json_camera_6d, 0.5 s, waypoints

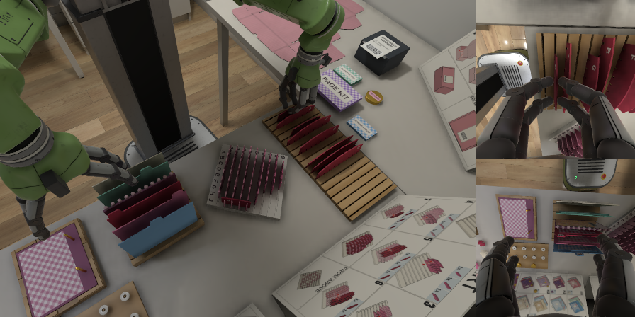R -249 62 448, -4 51 86, 78 -52 35, 126, tips 18 -74 147, 18 74 147, -18 74 147, -18 -74 147. L 160 -155 799, -9 61 79, 55 69 -47, 6, tips 18 11 147, 18 -11 147, -18 -11 146, -18 11 146. Base. Camera 654, 4 -51 -86
{"right": {"position": [-0.249, 0.062, 0.448], "rotation": [-0.623, -0.683, 0.381, 0.781, -0.520, 0.345], "gripper": 0.126, "thumb": [0.018, -0.074, 0.147], "index": [0.018, 0.074, 0.147], "middle": [-0.018, 0.074, 0.147], "ring": [-0.018, -0.074, 0.147]}, "left": {"position": [0.160, -0.155, 0.799], "rotation": [0.831, -0.395, 0.392, 0.550, 0.691, -0.470], "gripper": 0.006, "thumb": [0.018, 0.011, 0.147], "index": [0.018, -0.011, 0.147], "middle": [-0.018, -0.011, 0.146], "ring": [-0.018, 0.011, 0.146]}, "base": [0.000, 0.000, 0.000]}

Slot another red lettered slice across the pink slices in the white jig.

{"right": {"position": [-0.249, 0.062, 0.448], "rotation": [-0.623, -0.683, 0.381, 0.781, -0.520, 0.346], "gripper": 0.126, "thumb": [0.018, -0.074, 0.147], "index": [0.018, 0.074, 0.147], "middle": [-0.018, 0.074, 0.147], "ring": [-0.018, -0.074, 0.147]}, "left": {"position": [0.157, -0.151, 0.808], "rotation": [0.831, -0.395, 0.392, 0.550, 0.690, -0.471], "gripper": 0.000, "thumb": [0.018, 0.006, 0.147], "index": [0.018, -0.006, 0.147], "middle": [-0.018, -0.007, 0.146], "ring": [-0.018, 0.006, 0.146]}, "base": [0.000, 0.000, 0.000]}
